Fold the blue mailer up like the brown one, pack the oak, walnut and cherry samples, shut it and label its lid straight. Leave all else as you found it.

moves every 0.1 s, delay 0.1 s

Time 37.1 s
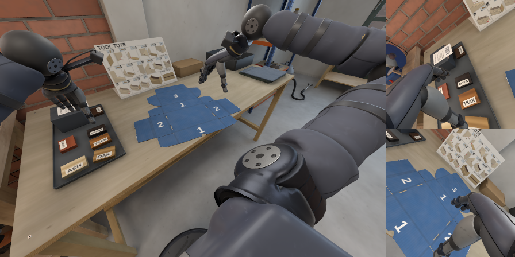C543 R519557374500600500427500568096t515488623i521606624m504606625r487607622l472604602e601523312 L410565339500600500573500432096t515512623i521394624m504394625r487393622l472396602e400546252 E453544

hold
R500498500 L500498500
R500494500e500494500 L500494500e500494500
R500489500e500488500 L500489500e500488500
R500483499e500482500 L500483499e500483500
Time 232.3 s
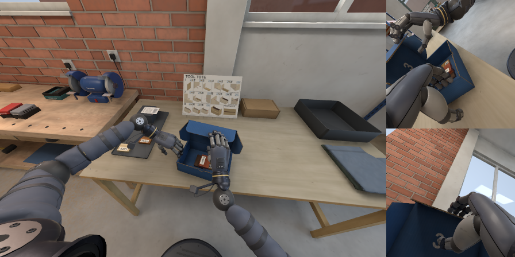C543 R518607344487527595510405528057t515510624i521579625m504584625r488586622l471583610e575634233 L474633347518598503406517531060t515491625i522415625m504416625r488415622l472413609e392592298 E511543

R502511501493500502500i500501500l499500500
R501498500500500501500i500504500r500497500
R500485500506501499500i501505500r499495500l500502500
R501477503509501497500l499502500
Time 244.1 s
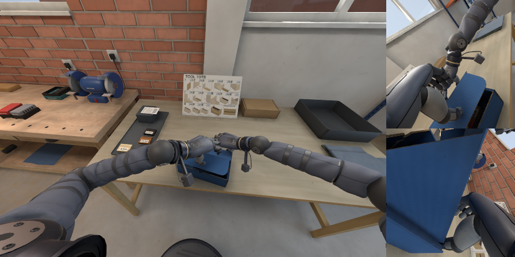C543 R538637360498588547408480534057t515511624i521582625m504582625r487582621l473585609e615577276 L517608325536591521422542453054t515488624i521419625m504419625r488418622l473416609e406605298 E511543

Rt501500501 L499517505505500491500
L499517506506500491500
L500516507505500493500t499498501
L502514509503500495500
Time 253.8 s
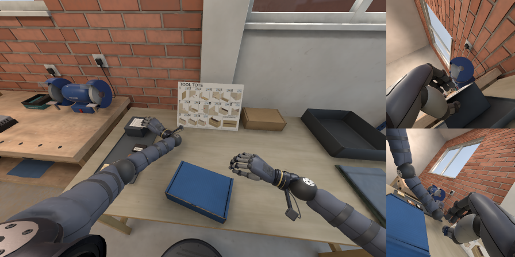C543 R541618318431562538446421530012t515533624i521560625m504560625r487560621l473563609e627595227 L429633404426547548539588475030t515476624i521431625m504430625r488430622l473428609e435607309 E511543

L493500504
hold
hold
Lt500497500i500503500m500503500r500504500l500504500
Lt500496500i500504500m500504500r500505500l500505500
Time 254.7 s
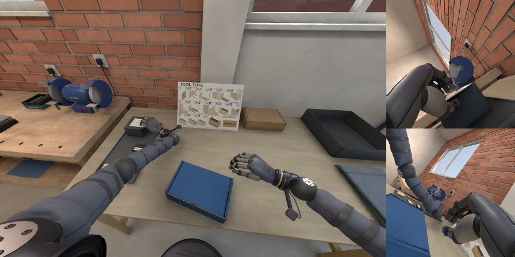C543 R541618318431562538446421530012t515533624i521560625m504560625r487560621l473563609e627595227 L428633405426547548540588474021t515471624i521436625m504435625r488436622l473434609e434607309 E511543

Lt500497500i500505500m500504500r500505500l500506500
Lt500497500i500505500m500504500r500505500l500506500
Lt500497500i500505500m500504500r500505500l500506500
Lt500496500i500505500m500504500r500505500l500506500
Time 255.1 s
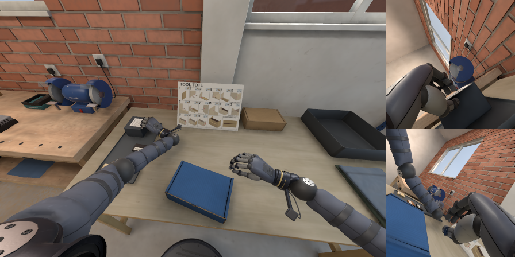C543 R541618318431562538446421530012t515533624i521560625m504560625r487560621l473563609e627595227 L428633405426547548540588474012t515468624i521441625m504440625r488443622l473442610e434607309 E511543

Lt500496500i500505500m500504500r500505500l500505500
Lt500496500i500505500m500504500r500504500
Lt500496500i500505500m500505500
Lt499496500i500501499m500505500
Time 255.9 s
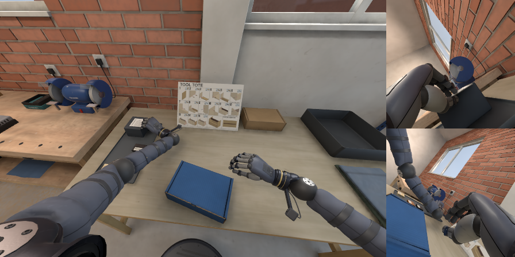C543 R540618318431561538446421530012t515533624i521560625m504560625r487560621l473563609e627595228 L428633405426547548539588475001t515462624i521447626m504446625r488448622l473450610e434607310 E511543

Li499510496m500505498r500502499l500501500
hold
Li499510496
Lr501502499
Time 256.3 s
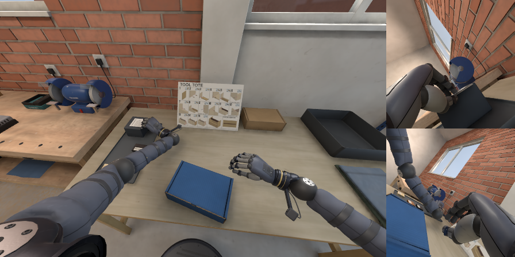C543 R540618318431561538446421530012t515533624i521560625m504560625r487560621l473563609e627595228 L428633405426547548539588475000t515461624i521448626m504447625r487449621l473451610e434607310 E511543

hold
hold
L500498500
L500493500
L499489500
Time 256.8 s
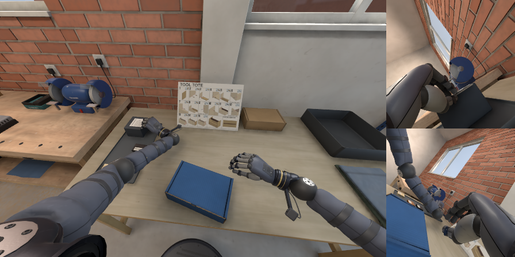C543 R541618318431561538446421530012t515533624i521560625m504560625r487560621l473563609e627595228 L428632405426547548539588475000t515460624i520448626m504448625r488450621l473451610e433607310 E511543

L500484500
L502476498
L504470497
L505468497e487491504
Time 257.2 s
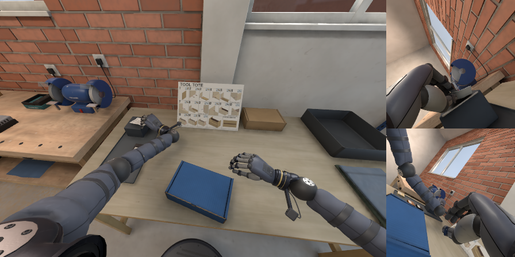C543 R540618318431561538446421530012t515533624i521560625m504560625r487560621l473563609e627595227 L428624405426547548540588474000t515459623i520449625m504448624r488451621l473451610e429605310 E511543

L505468496500501500500t502494498i500507498m501501499r500499500e485490504
L507471492499508500500
L509475487497515500500
L509483482496518500500m500503499
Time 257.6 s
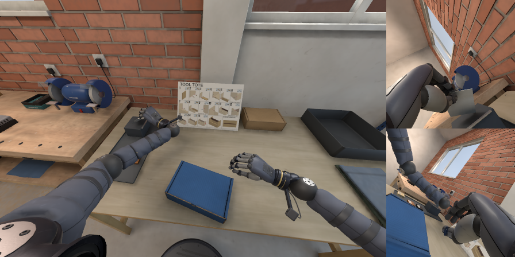C543 R540618318431561538446421530012t515533624i521560625m504560625r487560621l473563609e627595227 L431611402430548553538588470000t515459623i521449626m504447624r488450621l473451610e418602308 E511543

L510490481496518499500t501492497i500507497
L513495481496519499500t501493498r500499500
L514496481497519499500t501494498i499506498m500502499
L513498481497519500500
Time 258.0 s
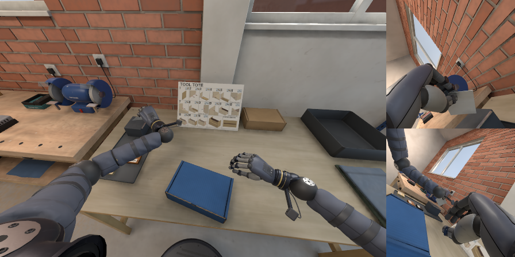C543 R541618318431561538446421530012t515533624i521560625m504560625r487560621l473563609e627595227 L437607395447552567528585456000t515459623i522450625m504448625r488449621l473451610e403601301 E511543

L512499481496519500500e470487484
L512499481496519499500
L512499482496518499500
L512500482496518499500
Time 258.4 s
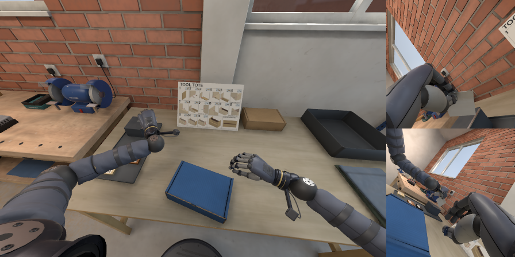C543 R541618318431562538446421530012t515533624i521560625m504560625r487560621l473563609e627595228 L443606387468556576515582445000t515460624i520450626m504448625r488449621l473451610e391595294 E511543

L512499482496519499500
L512499482496519499500t502492497r500499500
L512499482496519499500
L512499482496519499500
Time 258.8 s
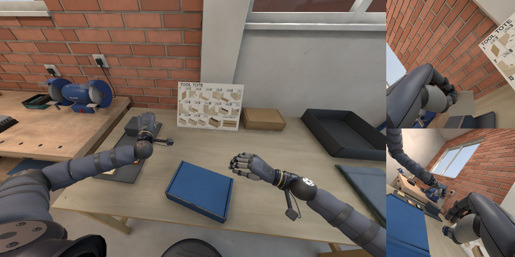C543 R541618318431561538446421530012t515533624i521560625m504560625r487560621l473563609e627595228 L449606379490561578499579438000t515460623i520450626m504448625r488449621l473451610e381588287 E511543

L512499482496519499500
L512500483496518499500t502493498r499499500
L512499483496518500500
L513499483496519499500
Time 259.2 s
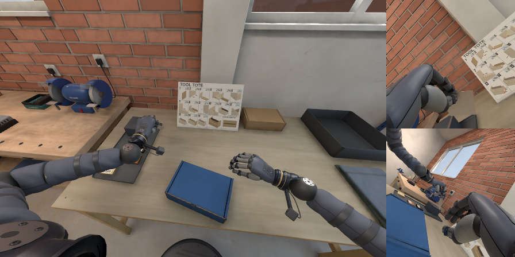C543 R541618318431561538446421530012t515533624i521560625m504560625r487560621l473563609e627595228 L455606371512566574483575436000t515460623i520450626m504448625r488448621l473451610e374579281 E511543

L512499483496519499500
L512500484496519499500
L512499484496519498500
L512499485496519497500
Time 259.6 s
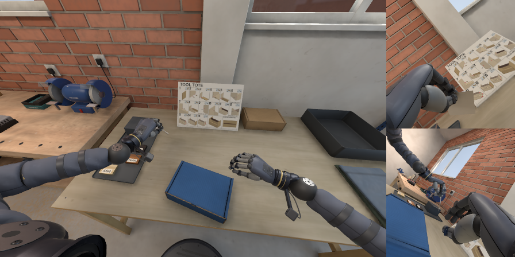C543 R541618318431561538446421530012t515533624i521560625m504560625r487560621l473563609e627595228 L462606364532570564466572439000t515460624i520450626m504448625r487447621l473451610e370572277 E511543

L512500485496519497500
L512500485496518496500
L513500486496518495500
L511501488496515496500
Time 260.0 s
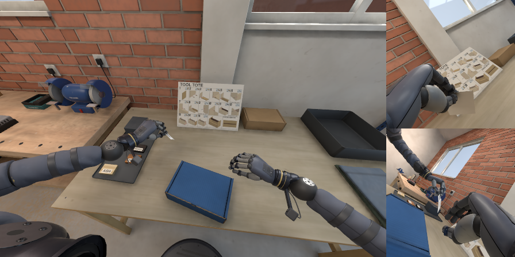C543 R541618318431561538446421530012t515533624i521560625m504560625r487560621l473563609e627595227 L468606356551570549454571447000t515460624i520450626m504448625r487447621l473451610e369573274 E511543

L507502491496511498500
L505500493497509498500e509536487
L506500493497510497500e512541487
L507501491496513495500e516540491
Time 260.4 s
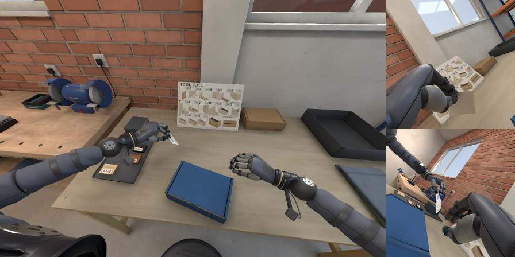C543 R541618318431562538446421530012t515533624i521560625m504560625r487560621l473563609e627595227 L471607352561571535448570451000t515460624i520450626m504448625r487447621l473451610e373587268 E511543

L510500489496517494500e518535498
L511500487496518494500e518529503
L512501487495518494500
L512501487495517494500
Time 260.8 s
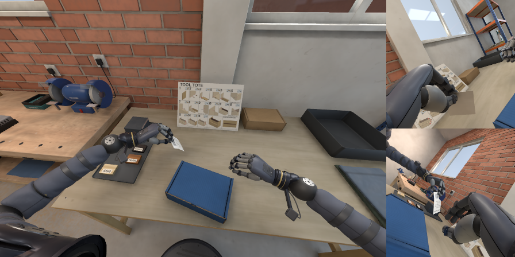C543 R541618318431562538446421530012t515533624i521560625m504560625r487560621l473563609e627595227 L476607346573567515443571460000t515460624i520450626m504448625r487447621l473451610e380600269 E511543

L512501487495517494500
L512501488495518494500
L512502488495518494500
L512502488495518494500
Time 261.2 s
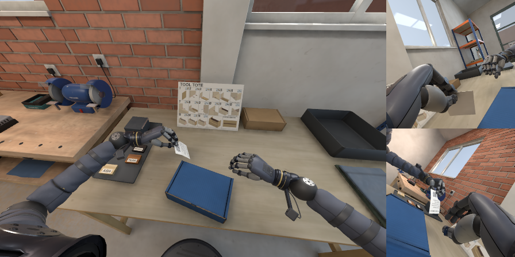C543 R541618318431562538446421530012t515533624i521560625m504560625r487560621l473563609e627595228 L481607340579560490440574470000t515460624i520450626m504448625r487447621l473451610e387606275 E511543

L513502487495517494500
L513502487495517494500
L513502487495517494500
L514502486495518495500
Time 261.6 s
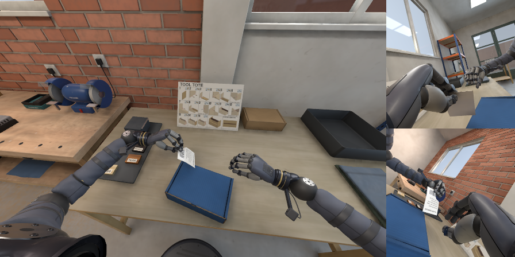C543 R541618318431562538446421530012t515533624i521560625m504560625r487560621l473563609e627595228 L486608333579551465441578480000t515460624i520450626m504448625r487447621l473451610e396610282 E511543

L515503485495518495500
L516503484494517494500
L517504483494517494500e529512512
L519504481495518494500
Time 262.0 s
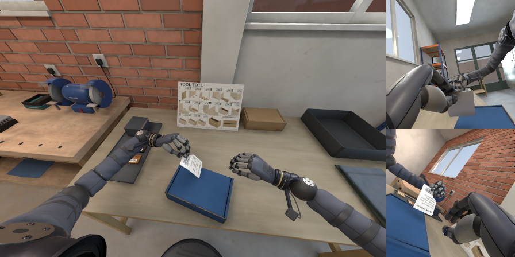C543 R541618318431562538446421530012t515533624i521560625m504560625r487560621l473563609e627595227 L493609326571541442443582488000t515460624i520450626m504448625r487447621l473451610e406614288 E511543

L521505479496518494500
L522506478495517494500
L520505480496515495500
L512503488498509498500
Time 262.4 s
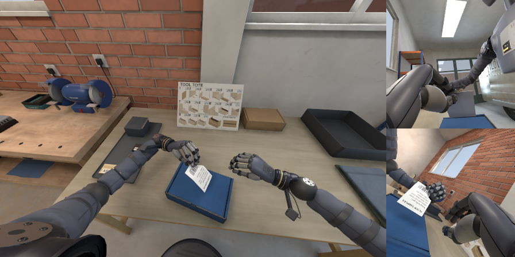C543 R541618318431562538446421530012t515533624i521560625m504560625r487560621l473563609e627595227 L501610316556530423449586496000t515460624i520450626m504448625r487447621l473451610e419618292 E511543

L503500496
L499500500500500500500
L499500500
L499501500500498500500
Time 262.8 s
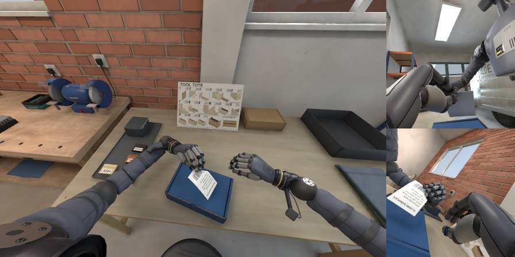C543 R541618318431562538446421530012t515533624i521560625m504560625r487560621l473563609e627595228 L503611314552528420450587498000t515460624i520450626m504448625r487447621l473451610e421618293 E511543

L498504500501493499500
L497506500502489499500
L496507499502487499500
L496509499501488499500
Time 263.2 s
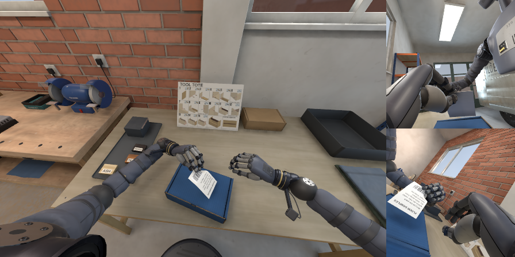C543 R541618318431561538446421530012t515533624i521560625m504560625r487560621l473563609e627595227 L502613314561529426451587494000t515460624i520450626m504448625r487447621l473451610e415620287 E511543

L498513500501493501500
L499514501502498503500
L498515502502500504500
L496515502502500504500
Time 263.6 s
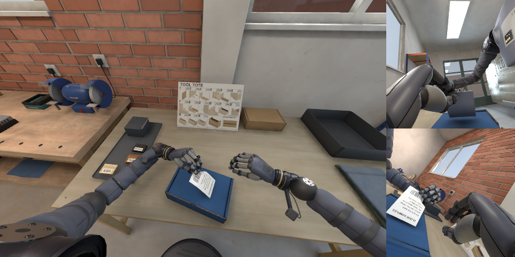C543 R540618318431561538446421530012t515533624i521560625m504560625r487560621l473563609e627595228 L501618315567532433450586492000t515460624i520450626m504448625r487447621l473451610e413620285 E511543

L495515501502500505500
L495514501502500505500
L495514502502500505500
L495513502501500504500
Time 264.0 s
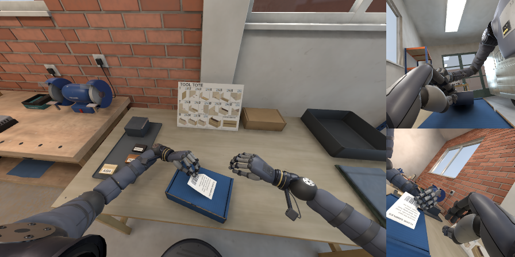C543 R541618318431562538446421530012t515533624i521560625m504560625r487560621l473563609e627595228 L499625315564539434444583494000t515460624i520450626m504448625r487447621l473451610e412619285 E511543

hold
L499502500
hold
hold
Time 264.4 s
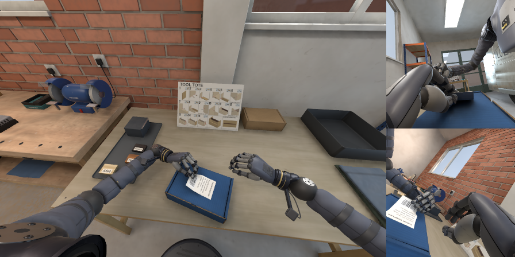C543 R541618318431562538446421530012t515533624i521560625m504560625r487560621l473563609e627595228 L498627316563541434442581495000t515460624i520450626m504447625r487447621l473451610e412619285 E511543

R482504490500501500500
R464507481500502500500
R456508476500503500500
R457509477500503500500
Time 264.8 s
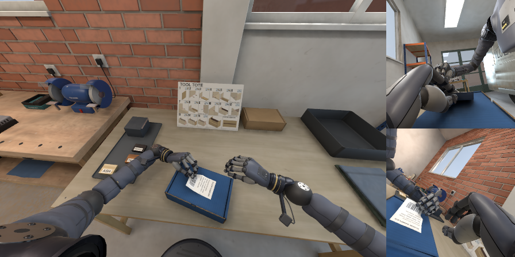C543 R531620313432562540447421531012t515533624i521560625m504560625r487560621l473563609e624599226 L498627316563541434442581495000t515460624i520450626m504447625r487447621l473451610e411619285 E511543

R464518480500502500500
R473525485500501500500
R485522492500501500500
R495514497
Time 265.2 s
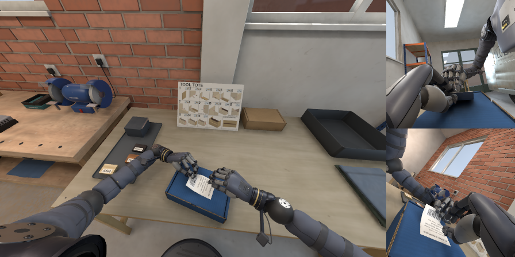C543 R517628305433562542448421532012t515533624i521560625m504560625r487560621l473563609e618608224 L498627316563541434442581495000t515460624i520450626m504447625r487447621l473451610e412619285 E511543

R500510499 Lt503494498i500507497
R501510500
R500508500
Rt499493502
